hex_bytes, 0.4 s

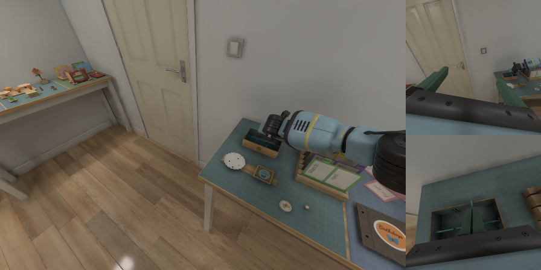R 342 482 543, 37 73 57, 84 0 -55, 2. L -423 -1 171, 52 7 85, 77 39 -50, 110. Base. Head 2 41. Camera 550, 0 66 75, 100 0 0

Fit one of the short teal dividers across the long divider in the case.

7278018E6800800800FFF800800800800800800000800800800800800
